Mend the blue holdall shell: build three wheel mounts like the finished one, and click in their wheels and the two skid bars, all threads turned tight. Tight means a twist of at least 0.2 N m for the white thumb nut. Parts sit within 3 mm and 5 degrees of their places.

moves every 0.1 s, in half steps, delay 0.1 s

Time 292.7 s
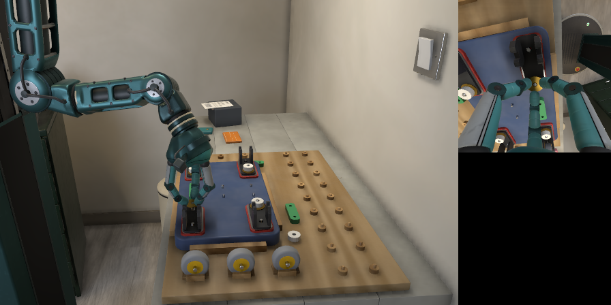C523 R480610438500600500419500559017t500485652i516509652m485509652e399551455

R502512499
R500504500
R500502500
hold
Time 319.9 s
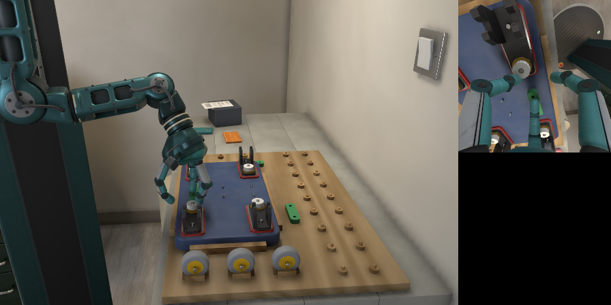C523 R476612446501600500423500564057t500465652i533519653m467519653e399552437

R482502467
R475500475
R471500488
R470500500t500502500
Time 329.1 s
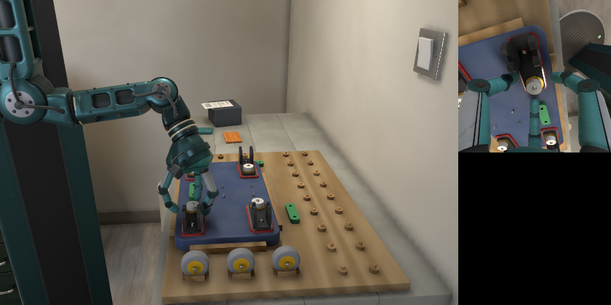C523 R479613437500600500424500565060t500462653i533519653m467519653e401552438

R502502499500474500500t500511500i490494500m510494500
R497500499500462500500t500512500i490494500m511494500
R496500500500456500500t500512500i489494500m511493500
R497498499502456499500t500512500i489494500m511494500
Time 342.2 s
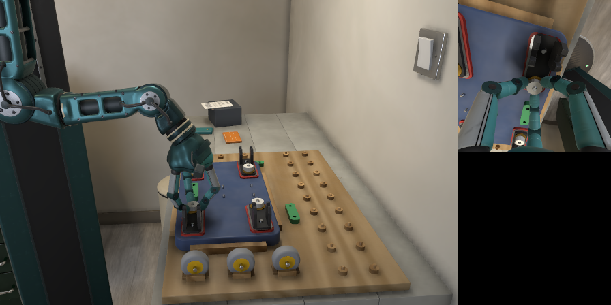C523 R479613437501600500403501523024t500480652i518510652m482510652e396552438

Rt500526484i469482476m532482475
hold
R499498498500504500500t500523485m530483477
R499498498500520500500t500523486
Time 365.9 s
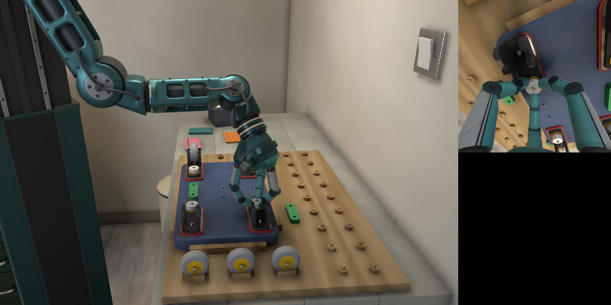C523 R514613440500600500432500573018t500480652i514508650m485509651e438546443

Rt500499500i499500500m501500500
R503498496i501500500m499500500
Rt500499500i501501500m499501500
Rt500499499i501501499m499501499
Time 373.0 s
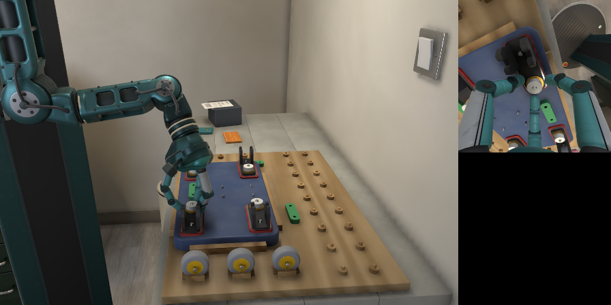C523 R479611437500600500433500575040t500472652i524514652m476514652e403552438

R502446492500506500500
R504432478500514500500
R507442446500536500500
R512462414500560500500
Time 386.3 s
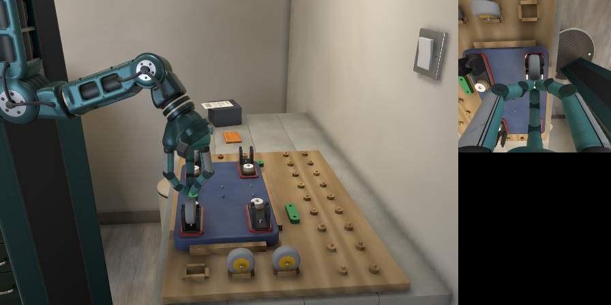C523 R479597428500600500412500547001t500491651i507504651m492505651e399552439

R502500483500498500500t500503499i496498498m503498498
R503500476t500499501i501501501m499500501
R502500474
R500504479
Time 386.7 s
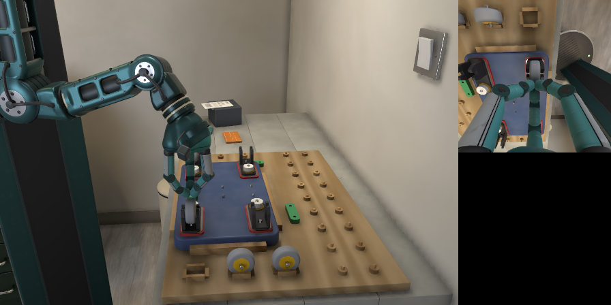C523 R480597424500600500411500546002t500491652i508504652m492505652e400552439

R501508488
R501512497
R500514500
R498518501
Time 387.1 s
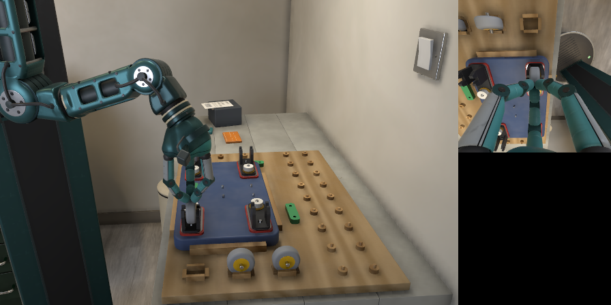C523 R480598422500600500411500546004t500490653i509505653m491505652e400552439

R498522501
R500526500
R500528500
R500530500
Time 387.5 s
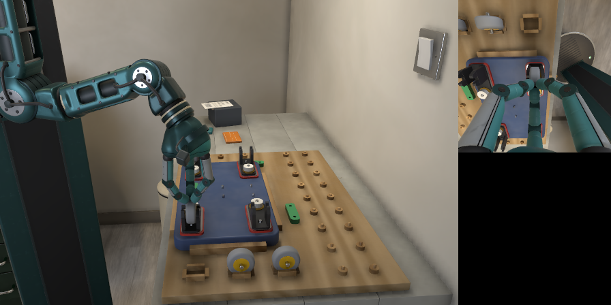C523 R480599422501600499411501546005t500490653i510506653m491505651e400552439

Ri498499500
hold
Ri497498499m499500502
Ri497498500
Rm499501503
Rt500500499
R500522500t500493499i502501499m493504503
R500512500t500486499i508505499m486508503
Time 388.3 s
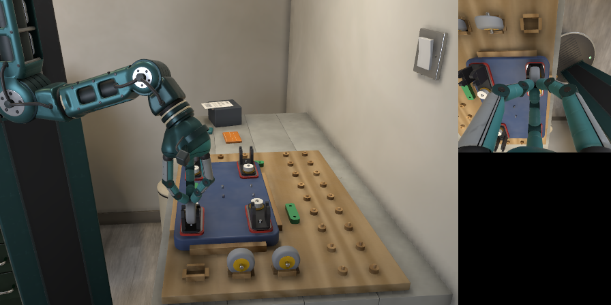C523 R480599422501600499411501546005t500490652i510506653m492505652e400552439

R500502500t500483500i515509499m478513502
R500490500i514508500m475514503
R503482496500504500500i508505501m488507500
R508484489500512500500m500500499
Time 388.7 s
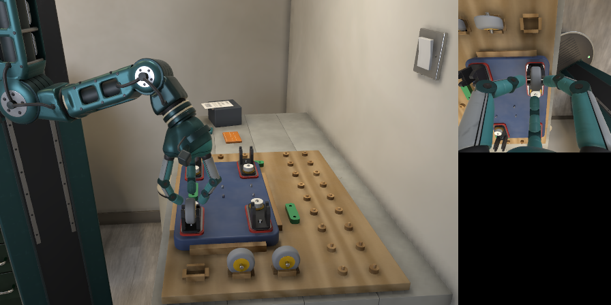C523 R480598422500600500411500546042t500472652i524514652m471517653e400552439

R523494472500532500500m505497499
R545508448500560500500m505497499
R559518432500582500500
R563524427500594500500
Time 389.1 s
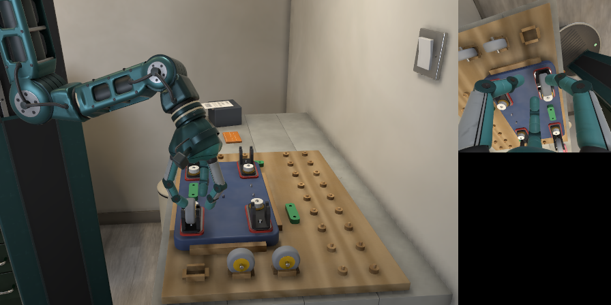C523 R486598415500600500430500571042t500471652i525515652m474515652e408552438

R561526433498600501500
R557526442498602501500
R552524454498600501500
R550524466498596501500
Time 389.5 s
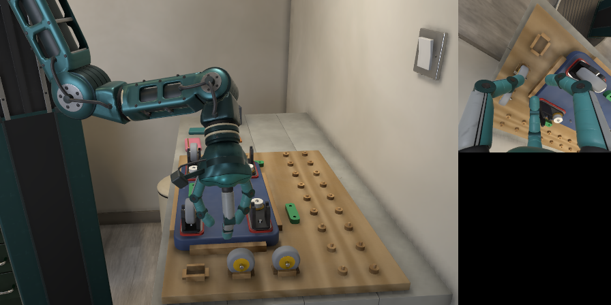C523 R499603402500600501494499600041t500471652i525515652m475514652e431548433

R542522477498578501500
R527518488498552501500
R513512495500528500500
hold
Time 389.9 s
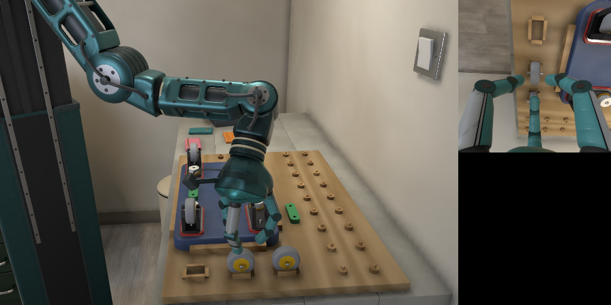C523 R507607397499600500542500591041t500471652i525514652m475514652e450539428

hold
hold
hold
hold
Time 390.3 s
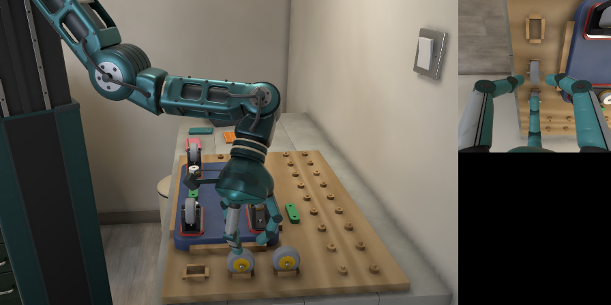C523 R507608397500600501544500590041t500471652i525514652m475514652e452538428

hold
R501508502499500498500
R502518504499502498500
R502526504
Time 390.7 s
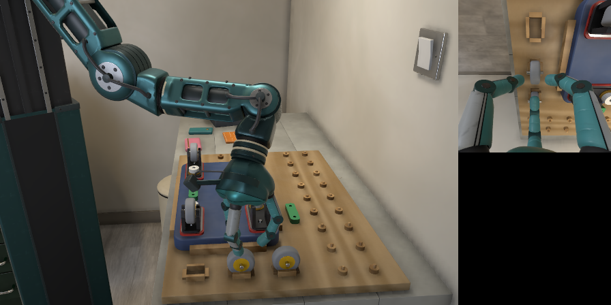C523 R507609397500600500544500590041t500471652i525514652m475514652e451538428

R501528502
R500526500
R500520500
hold
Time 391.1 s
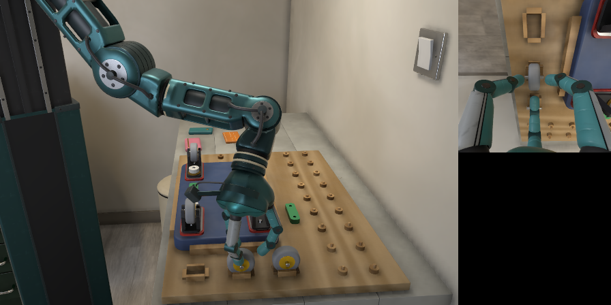C523 R507614398500600500544500590041t500471652i525514652m475514652e453536428

hold
hold
Rt500504500i495497500m504498500
Rt500510500i490494500m509495500
Rt500511500i489494500m510494500
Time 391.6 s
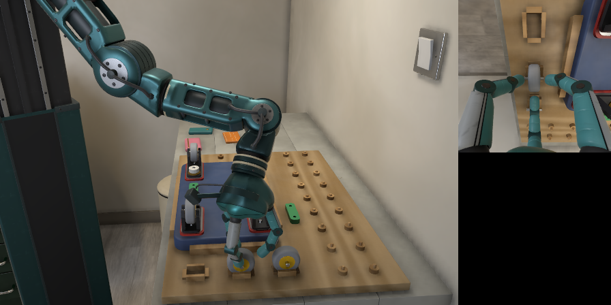C523 R507615398500600500544500590039t500472652i524514653m476514652e454536427

Rt500511500i489494500m510494500
Rt500503500i499499499m503498500
Rt500506496i489494493m508495494
Rt500514491i479488485m518490487
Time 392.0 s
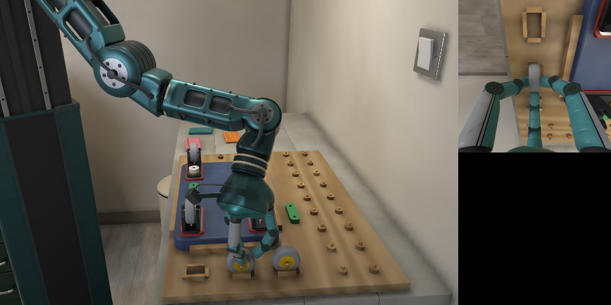C523 R507615398500600500544500590021t500481653i517510654m484509653e454536427

Ri480489488m515491490
Ri483490490m511494494
R500496500t500513494i483490490
R500492500i483489490
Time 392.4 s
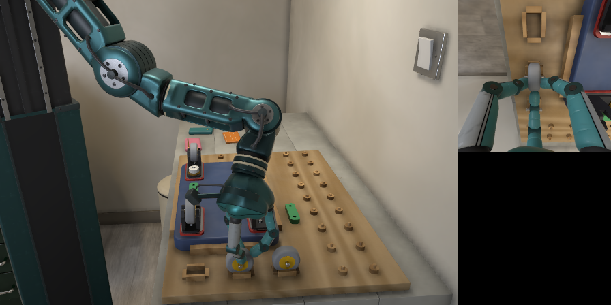C523 R507615398500600500544500590017t500482651i515509652m487507650e454536427

R500488500i483489490
R500480500
R500470500i484489490
R501450502500492500500i484489490
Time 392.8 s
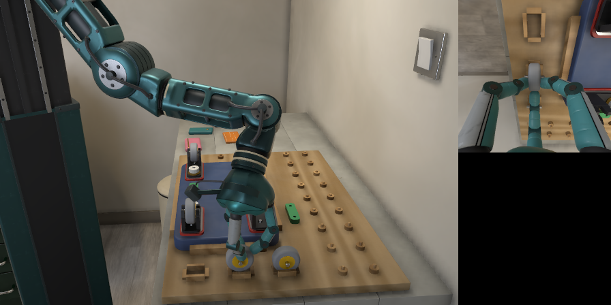C523 R507612398500600500544500590017t500482651i515509652m487507650e453537428

R502426504500480500500i484488490
R508420511500460500500i484488490
R517438523500436500500t500515492i481487488m512492493
R523462535498416501500t500517491i479485486m515491491
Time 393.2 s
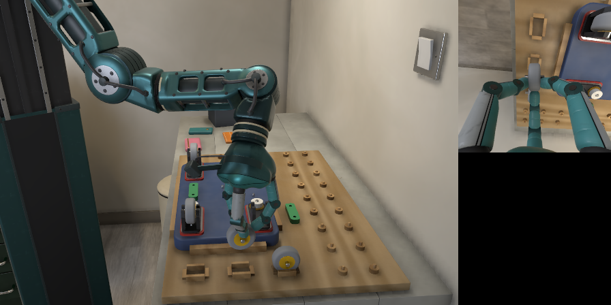C523 R508599399501600500531500595017t500482651i515509652m487507650e449540429

R527484549498404501500t500519489i477484483m517490489
R526496561500400500500i477483484m517490489
R522498570502400499500i477483484
R517490577502402499500i477483484
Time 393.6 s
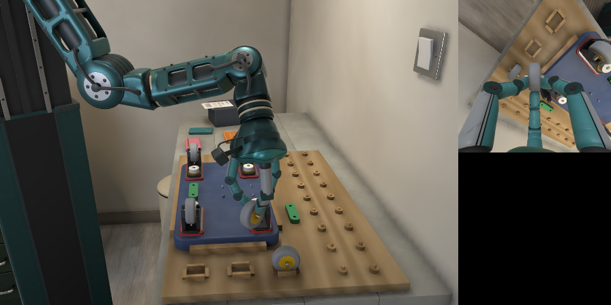C523 R513594408500600500466500594016t500482651i515509651m488507650e442544434

R511478578500410500500i477483483m516490489
R507476567500426500500i477483483m516490489
R502484546502450499500i478483483m516490489
R499502528502472499500t501519490i478482483m516490489
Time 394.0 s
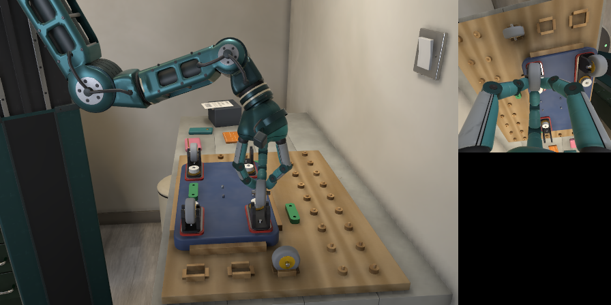C523 R516590424500600499417500556016t500482651i515509651m488507650e437546437

R499516512t501516492i481484486m513492492
R499520503t501513494i485486490m508494495
Rt501513494i485486490m508494495
Rt501513493i485486489m508494495
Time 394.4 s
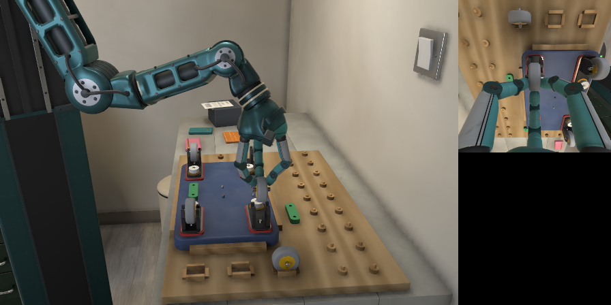C523 R516593428500600500411500545016t500482651i515509651m488507650e435547438

Rt501514493i485485489m508494495
Rt501514493i485485489m508494495
Rt501514493i485485489m508494495
Rt501514493i485485489m507495496
Rt501514493i485485489m507495496
Rt501514493i485485489m507495496
R497502499t501514493i485485489m507495496
R497508499500498500500t501514493i485484489m507495496
R498518501t501514493i485484489m507495496
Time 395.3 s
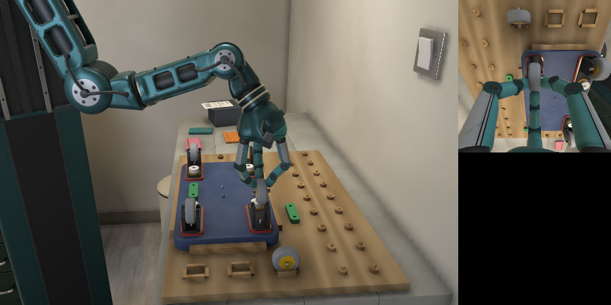C523 R515593427500600500411500545017t500482651i515509651m488507650e435547438

R498528501t501515493i485484489m506495497
R500532500t501515493i485484489m506495497
R500530500t501515493i485484489m506495497
R500524500t501515492i485484488m506495496
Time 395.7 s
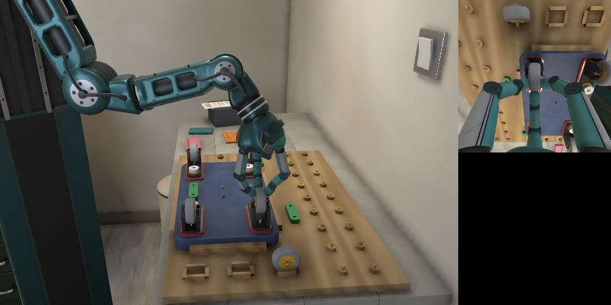C523 R515599428500600500410500544017t500482651i515509651m488507650e434547438

R500518500t501515492i485484488m506495496
R500512500t501515492i485484489m505495497
R500508500t501515492i485483489m505495497
Rt501515492i485483489m505496497
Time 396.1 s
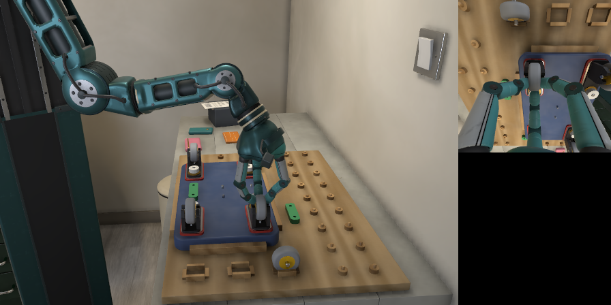C523 R515603428500600500410500544017t500482651i515509651m488507650e434547438

Rt501515492i485483489m505496497
Rt501516491i484482487m506495496
Rt501516491i484482487m506495496
Rt501516491i484482487m506495496
Rt501508496i491491494m503497498
Rt500500501i500500501m500500501
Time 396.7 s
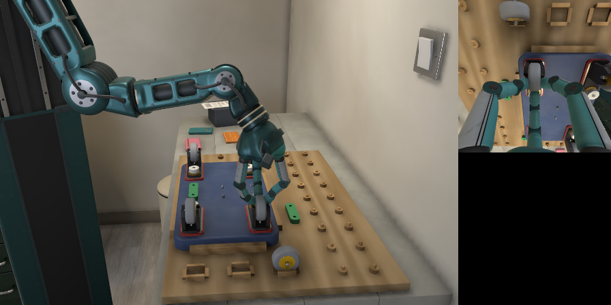C523 R515603428500600500410500544017t500482651i515509651m488507650e433547438

Rt500499500i501500500m499501500
Rt500499500i501501500m498501500
Rt500499499i502501500m498501500
Rt500499499i502501500m498501500
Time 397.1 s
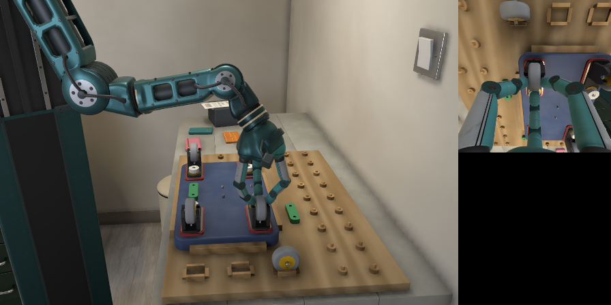C523 R515603428500600500410500544021t500479652i517510652m486508650e434547438

Rm498501500
Rt500499500i502501500
hold
R500496500
R500488500
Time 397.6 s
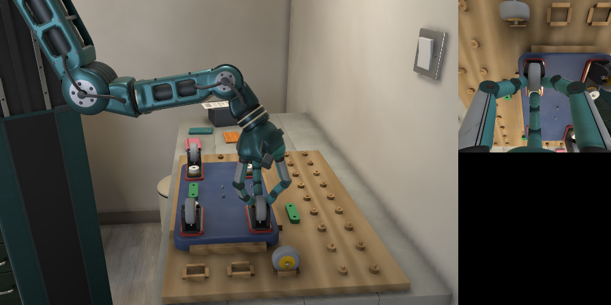C523 R515603428500600500410500544024t500478651i518511651m484509650e433547438

R500476500m498501500
R500474500i501501501m497502501
R500478500t500499501
R500488500i502501501m497502502
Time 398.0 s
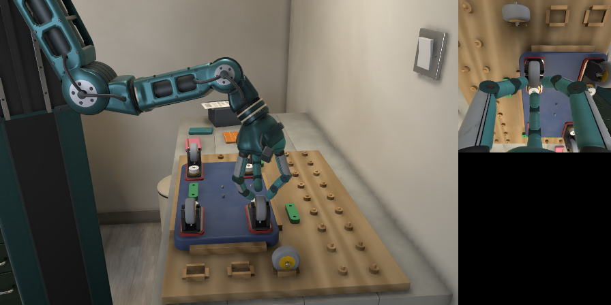C523 R515599428500600500410500544026t500478651i519511652m483510651e433547438

R502494499t500498501
Rm498501501
hold
hold
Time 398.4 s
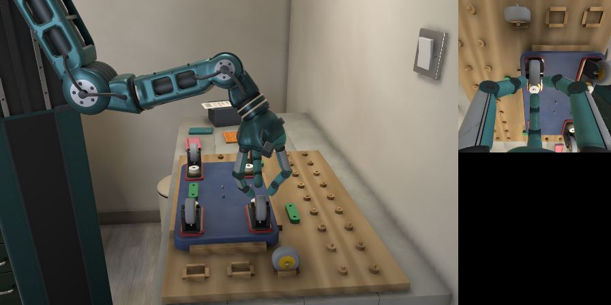C523 R515597427500600500410500544031t500476652i521512652m480512652e434547438

Rt500504500i496498500m504498500
hold
Rt500505500i496497500m504497500
Rt500504500i495497500m505497500
Rt500504500
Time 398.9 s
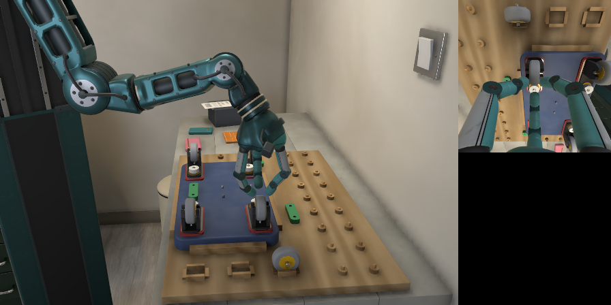C523 R515597427500600500410500544022t500481652i517510653m483510653e434547437

Rt500504500i495497500m505497500
Rt500504500i495497500m505497500
Rt500504500
Rt500505500i497498500
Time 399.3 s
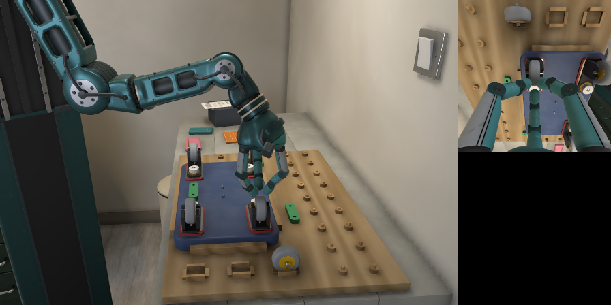C523 R515597427500600500410500544010t500486652i511506653m489506653e434547438

Rt500505498i492495496m508495496
Rt500501500i499499500m501500500
Rt500500501
R499500494t500500501
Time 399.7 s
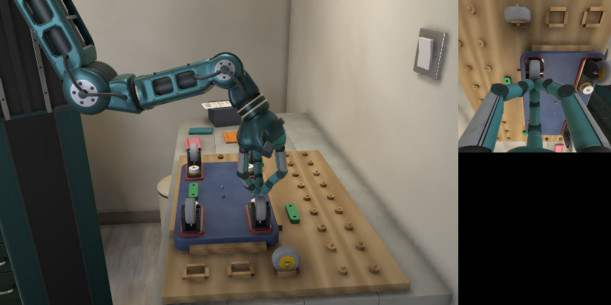C523 R515597427500600500410500544002t500490652i508504652m492504652e434547438

R500500484
R501504481500502500500
R502508487
R501512497
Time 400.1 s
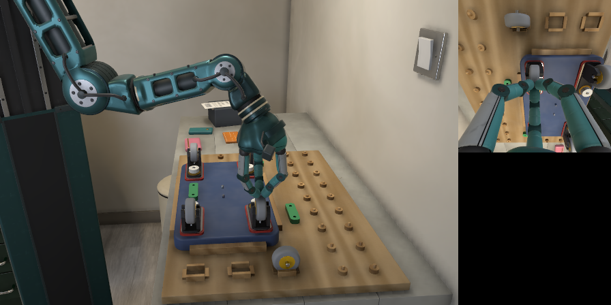C523 R516598425500600500411500545003t500490653i508505653m491505653e434547437

R500514500
R499518503
R498522501
R498526501i501501500
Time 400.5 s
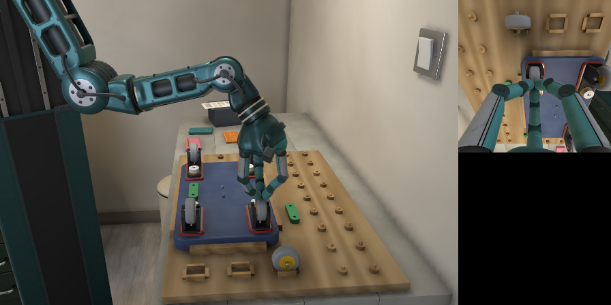C523 R516599425501600500411501545003t500490652i508505652m491505652e434547437

R498530501
Ri501501501
R498530501
Rt500503499i499499500m502499500
Rt500506497i495497497m506497497
